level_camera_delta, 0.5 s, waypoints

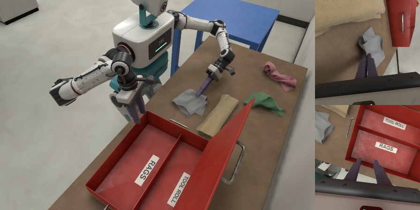R -67 698 534, 18 98 -7, -37 0 -93, 44. L 235 876 825, -58 64 -51, -48 -77 -42, 4. Base. Camera 904, 0 76 65, 100 -1 0

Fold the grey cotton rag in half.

R578507549503512506484 L500500500500500500501 B500500500
